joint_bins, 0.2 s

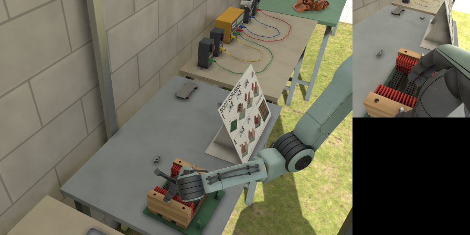R joints -77 25 68 -41 -106 142, 359 488 980, 37 23 -90, 45 -89 -4, 69, tips 19 12 149, 28 101 151, 5 99 150, -16 98 145. Torso joints 834. Base. Camera -284 935 1942, 63 -45 -63, -57 -82 1

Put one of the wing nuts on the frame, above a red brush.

128 128 128 128 128 128 231 128 114 127 130 141 127 130 142 128 130 96 100 128 128 128 128
